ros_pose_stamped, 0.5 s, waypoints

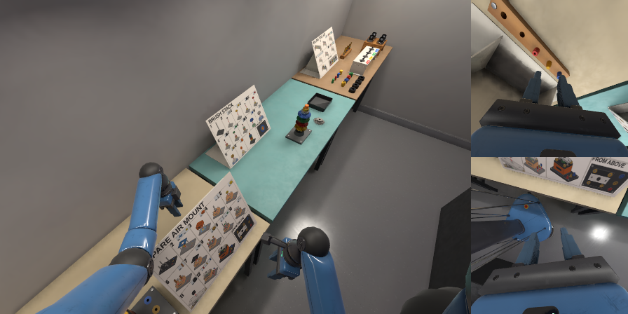R 304 -155 1012, 5 31 -95, 95 -31 -5, 44. L 578 175 951, -12 -22 -97, 99 -11 -9, 34. Base. Camera 113 -14 1765, 66 -7 -74, -11 -99 0
right_pose: {position: {x: 0.3044, y: -0.1546, z: 1.0115}, orientation: {x: -0.801, y: -0.577, z: -0.111, w: 0.112}}
right_gripper: {position: 0.0437}
left_pose: {position: {x: 0.5779, y: 0.1750, z: 0.9511}, orientation: {x: 0.737, y: 0.665, z: -0.118, w: 0.042}}
left_gripper: {position: 0.0337}
base: {forward: 0.0000, left: 0.0000, turn_left: 0.000}

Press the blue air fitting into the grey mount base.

right_pose: {position: {x: 0.3017, y: -0.1519, z: 1.0129}, orientation: {x: -0.801, y: -0.577, z: -0.111, w: 0.110}}
left_pose: {position: {x: 0.5756, y: 0.1779, z: 0.9519}, orientation: {x: 0.736, y: 0.665, z: -0.118, w: 0.045}}
base: {forward: 0.0130, left: -0.0182, turn_left: -0.036}
